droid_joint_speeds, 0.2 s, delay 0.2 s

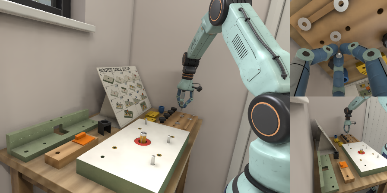R joints 62 30 92 13 53 -93, 240 -471 64, 1 0 -100, 91 41 1, 4, tips 0 -10 146, 9 5 146, -9 5 146. Torso joints 171. Base. Camera 167 481 312, 29 -93 -23, -94 -32 10

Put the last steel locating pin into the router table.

[-0.35, -0.39, 0.53, -0.01, -0.21, 0.33, 0.95, 0.000, 0.016, -0.011, -0.021, -0.014, -0.020, 0.025, -0.015, -0.018, 0.000, 0.000, 0.000, 0.00]
